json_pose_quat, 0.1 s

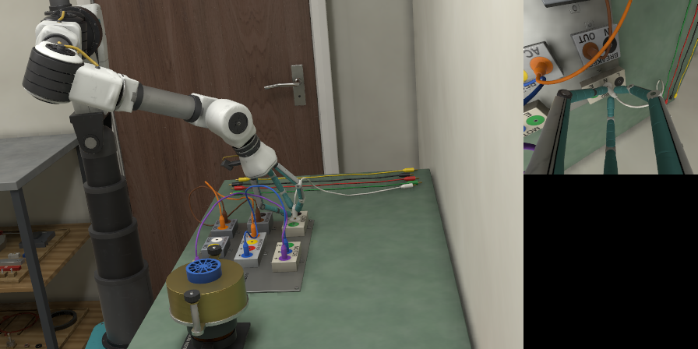R 527 -391 58, 39 32 -86, 70 51 50, 14, tips 0 -13 200, 12 7 200, -12 7 200. Base. Camera 516 -1955 664, -3 95 -31, 99 0 -11
{"arm": {"position": [0.527, -0.391, 0.058], "rotation": [0.104, 0.434, 0.862, 0.239], "gripper": 0.014, "thumb": [0.000, -0.013, 0.200], "index": [0.012, 0.007, 0.200], "middle": [-0.012, 0.007, 0.200]}, "base": [0.000, 0.000, 0.000]}

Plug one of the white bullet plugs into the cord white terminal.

{"arm": {"position": [0.531, -0.389, 0.062], "rotation": [0.044, 0.443, 0.889, 0.106], "gripper": 0.015, "middle": [-0.012, 0.006, 0.200]}}
